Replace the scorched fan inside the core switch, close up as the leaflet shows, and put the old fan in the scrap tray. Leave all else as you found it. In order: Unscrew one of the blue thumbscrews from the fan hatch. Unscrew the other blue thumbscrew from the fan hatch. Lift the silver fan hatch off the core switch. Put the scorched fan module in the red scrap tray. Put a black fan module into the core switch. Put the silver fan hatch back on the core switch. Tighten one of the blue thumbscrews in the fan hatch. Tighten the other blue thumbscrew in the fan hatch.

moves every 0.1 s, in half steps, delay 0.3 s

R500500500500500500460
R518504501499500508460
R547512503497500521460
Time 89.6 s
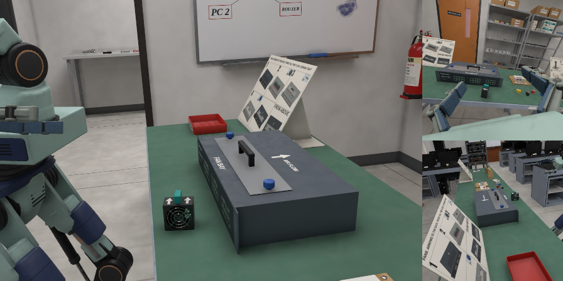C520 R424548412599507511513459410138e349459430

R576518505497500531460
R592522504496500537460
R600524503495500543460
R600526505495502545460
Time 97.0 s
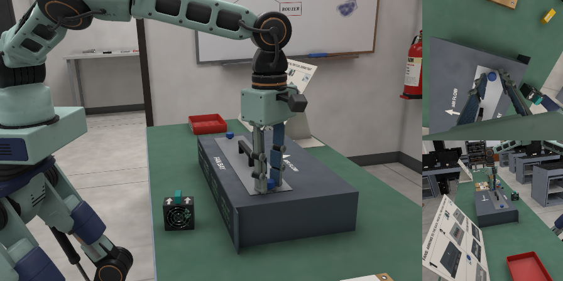C520 R524583417500600500426500433034e438494422

R500500502500578500500
R500500500500598498500e504490510
R500500500500602498500
R498498500500604500500
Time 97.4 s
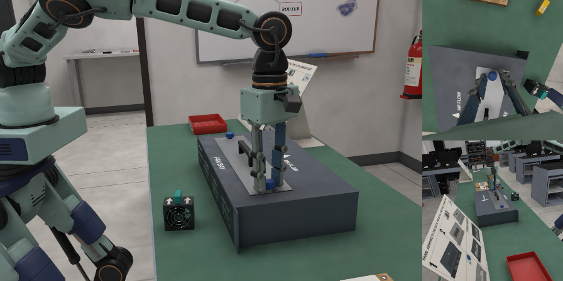C520 R524583418500600500414500449034e438493423

R500500500500604500500
R502500500500604498500
R500500500500602498500
R498498500500604500500e504490514
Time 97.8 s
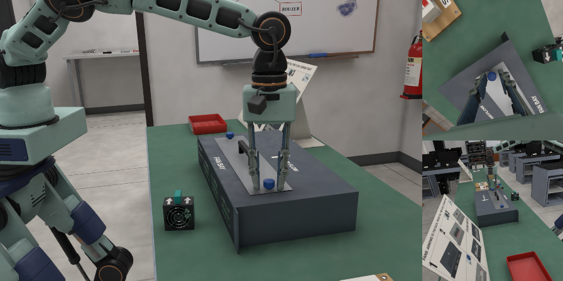C520 R524583418500600500406500533034e440490427

R500498500500604500500
R500500500500604500500
R500500502500602498500
R500500500500604498500
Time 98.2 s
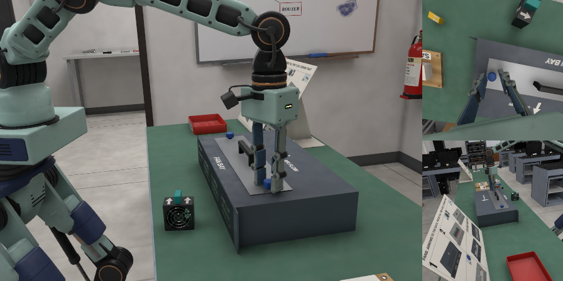C520 R524583418500600500448500586034e440487429

R500500500500604500500
R500500500500604500500e506494515
R500498500500602498500
R500498498500602498500
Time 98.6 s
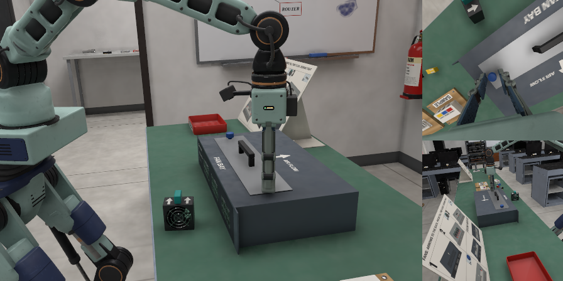C520 R524583418500600500525500597034e442485434

R500500500500604500500
R500500500500604500500
R500500500500602500500
R500500500500602500500
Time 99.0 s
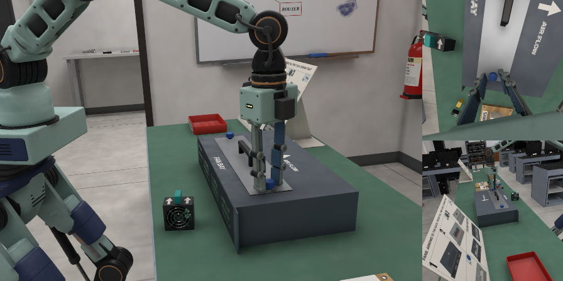C520 R524583418500600500586500551034e443483438

R500500500500604498500e507494517
R500498500498602498500
R500500500498604500500
R502500502500578500500
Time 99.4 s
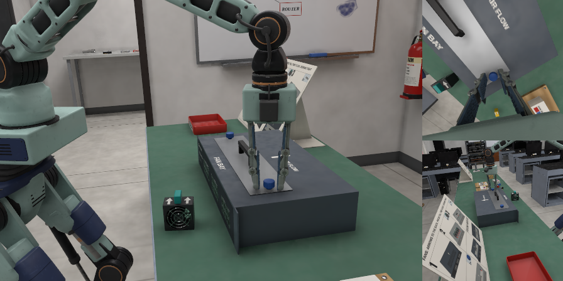C520 R524583418500600501593500464034e446482444

R500500500500538500500
hold
hold
R500502500500500500480
